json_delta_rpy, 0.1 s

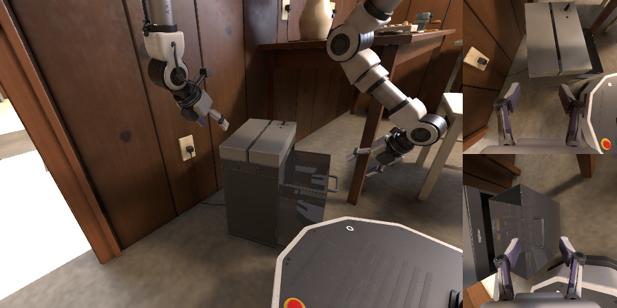R 230 -340 369, 61 -13 -78, -78 -29 -56, 70. L 557 21 557, 16 -62 -77, -97 -25 0, 70. Camera 68 394 770, 66 -59 -46, -69 -72 -7

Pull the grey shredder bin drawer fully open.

{"done": true}
